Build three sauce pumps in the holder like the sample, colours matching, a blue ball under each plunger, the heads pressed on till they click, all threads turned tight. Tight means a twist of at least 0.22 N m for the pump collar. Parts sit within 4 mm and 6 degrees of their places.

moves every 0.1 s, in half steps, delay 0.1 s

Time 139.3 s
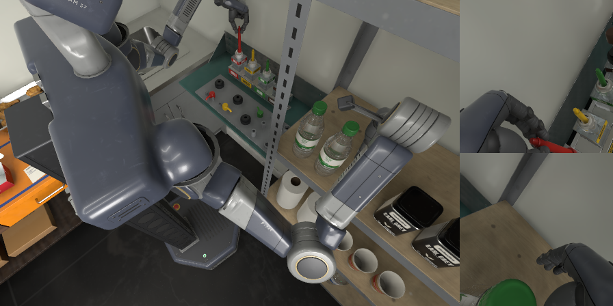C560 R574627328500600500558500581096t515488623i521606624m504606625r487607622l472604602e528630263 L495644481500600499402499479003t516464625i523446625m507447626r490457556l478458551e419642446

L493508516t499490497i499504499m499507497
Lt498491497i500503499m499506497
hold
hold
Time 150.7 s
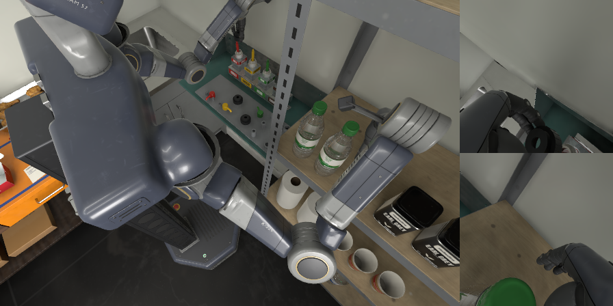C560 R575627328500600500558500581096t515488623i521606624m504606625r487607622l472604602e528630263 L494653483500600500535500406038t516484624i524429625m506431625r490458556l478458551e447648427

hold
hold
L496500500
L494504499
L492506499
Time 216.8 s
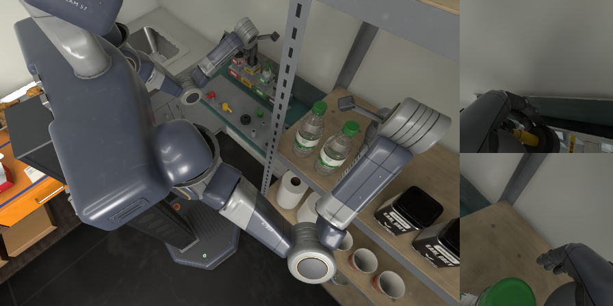C560 R575627327500600500558500581096t515488623i521606624m504606625r487607622l472604602e528630263 L509673466501600500509499400047t515484624i524422625m506422625r490460563l479461557e447659412

L496498498500442500500r500500502
L496498498500478500500r500500502l500500502
hold
Lr500500501
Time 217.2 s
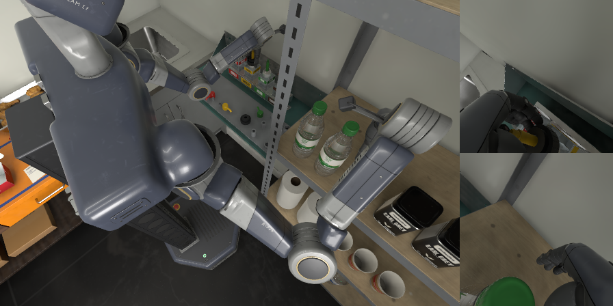C560 R575627327500600500558500581096t515488623i521606624m504606625r487607622l472604602e528630263 L509673466501600500535500406047t515484624i524422625m506422625r490460565l478461559e452655412

Lt500496500i500504500m500504500
L497500501500506500500t500495500m500505500
L497500503500516500500t500495500i500505500m500505500
L497500503498548499500t500501500i500504500m501500500
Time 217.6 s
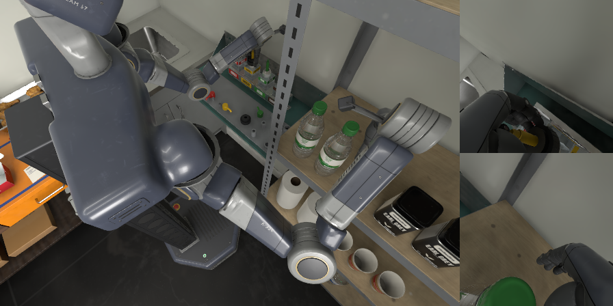C560 R575627327500600500558500581096t515488623i521606624m504606625r487607622l472604602e528630263 L509673466500600500530500404041t515482624i524426625m506426625r490460566l478461559e451656412

L496500500497582501500t500497500i500501500m500502500
L496500500500598500500t500488498i500504499m500505498r500500498l500500498e435536508
L496500500501602498500t501480496i499507498m499509497r500500497l501500497
L497500501500602500500t501479495i499509498m500509497
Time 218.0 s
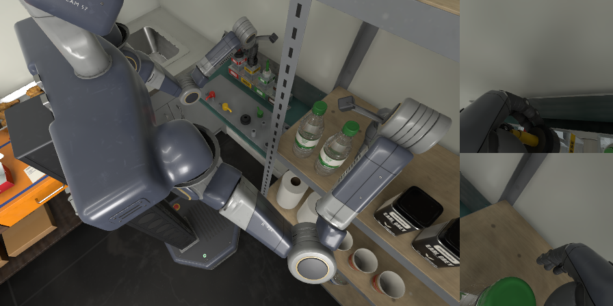C560 R574627327500600500558500581096t515488623i521606624m504606625r487607622l472604602e528630263 L509673466500600499462499407039t516481624i524426625m506427625r490460564l478461558e438663413

L497500501500600500500i499511498m500510497r500500497l501499497
L497500501498600499500t500480496r500500497
L497498501498602499500l500500498
L497498501499602497500r500500497l500500498
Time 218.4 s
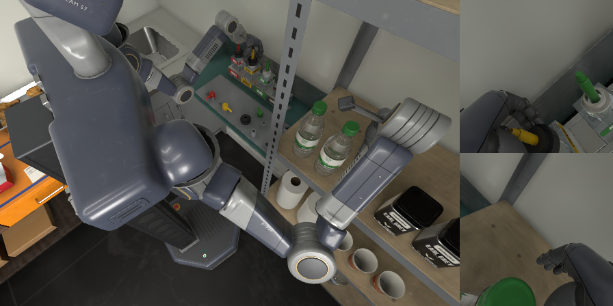C560 R575627327500600500558500581096t515488623i521606624m504606625r487607622l472604602e528630263 L509674466498600500409499459038t515480624i524426625m506427625r490460561l479460555e433663419

L496498500499602497500
L496498500500602500500r500499497l500499498
L498500499500602500500
L498500499498602499500
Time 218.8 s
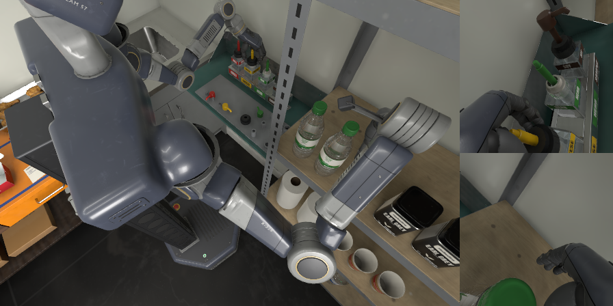C560 R574627328500600500558500581096t515488623i521606624m504606625r487607622l472604602e528630263 L509674466499600501406499534038t515480624i524426625m506427625r490459558l479459553e436654430

L496498500498594499500m500509498r500499499l500499498
L496498500500558500500
L496498498500520500500
Lt500487497i499508499m500507498r499499499
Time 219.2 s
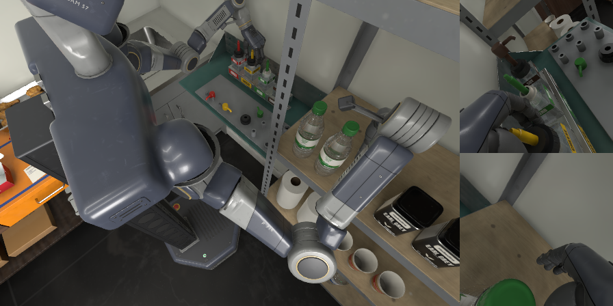C560 R575627328500600500558500581096t515488623i521606624m504606625r487607622l472604602e528630263 L509674466499600500430500572038t515480624i524426625m507427625r490458557l478458551e441643437

hold
Lr499499499
hold
Lt500491498i499505499m500504499
L497498501500498500500t500498500i500501500m500501500
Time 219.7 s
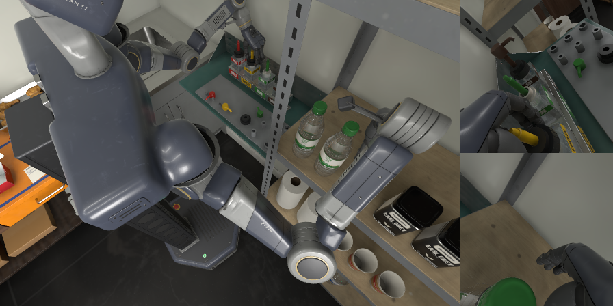C560 R575627328500600500558500581096t515488623i521606624m504606625r487607622l472604602e528630263 L509674466500600500430500572039t515481624i524426625m507427625r490457556l478458551e441643437

L496498500500482500500t500501500i500499500m500499500
L496500500502446501500t500502500i500497500m500497500
L496500498502414501500t500503500i500496500m500497500
L496498498500400500500m500498500
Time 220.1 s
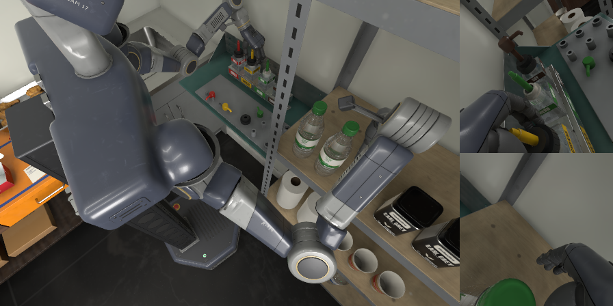C560 R575627328500600500558500581096t515488623i521606624m504606625r487607622l472604602e528630263 L509674466499600500413499550043t515483624i524424625m507424625r489457556l478458551e436652432

L498498499500398500500i500499500m500499500
L499500497500398500500
L499500497500398500500
L500498500500400500500r500501501l500500501
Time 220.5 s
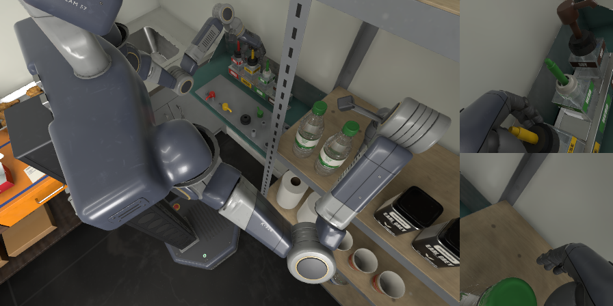C560 R574627327500600500558500581096t515488623i521606624m504606625r487607622l472604602e528630263 L509674466499600500403499475047t515485624i524422625m507423625r489457556l478458551e432663420

L500498500500400500500r500501502
L498500499500398500500m500499500r500502506l501502505
L498500499502398501500r500500505l500501503
L498500499502398501500t500499500r500501503l501502505
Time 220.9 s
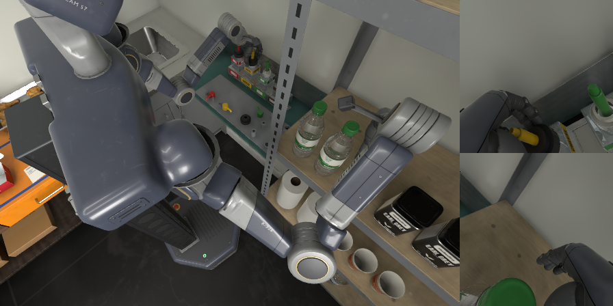C560 R574627328500600500558500581096t515488623i521606624m504606625r487607622l472604602e528630263 L509674466500600499448499415048t515485624i524422625m507422625r490459560l478460554e437664413

L498500499499398502500r500500502l501501504
L497498501499398502500r500500502l501501504
L497498501499412502500r500500502l500500502
L498498499502450501500r500500502l500500502
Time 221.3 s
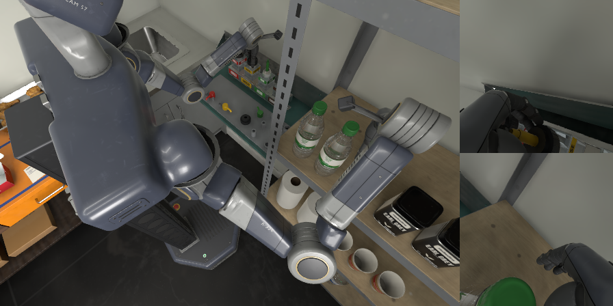C560 R575627327500600500558500581096t515488623i521606624m504606625r487607622l472604602e528630263 L509674466500600499521499402047t515484624i524422625m507422625r490459563l479461558e450656413

Lr500500502
L494500499500498500500
L496500500r500500501
hold
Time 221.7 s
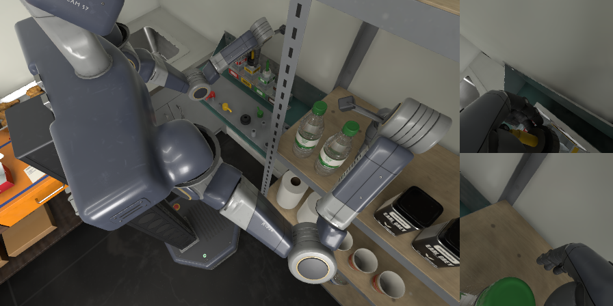C560 R574627327500600500558500581096t515488623i521606624m504606625r487607622l472604602e528630263 L509674466500600500534500406047t515484624i524422625m507422625r490459565l478461560e452655412

Lt500495500i500505500m500505500
L498500499498506499500
L498498499498520499500t500495500i500505500m500505500
L497500501500556500500t500499500i500501500m500501500e462524507
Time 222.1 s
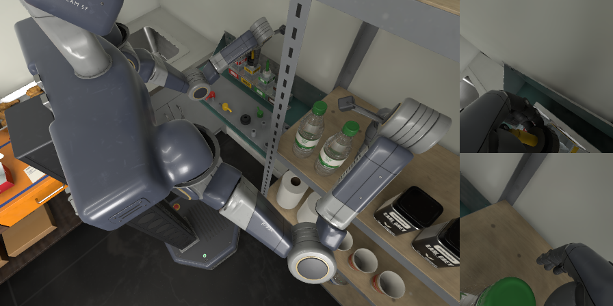C560 R575627327500600500558500581096t515488623i521606624m504606625r487607622l472604602e528630263 L509674466500600499531499405041t515482624i524425626m507425625r490459566l478461560e451656412

L497500501500586500500t501491499i499504499m499504499r500500499l501500499
L496500500500598500500t501483497i499508499m499507498r500500497l501500497
L497500501500602500500t501479495i499510498m500509497
L497500501500602500500r500500497l501500497
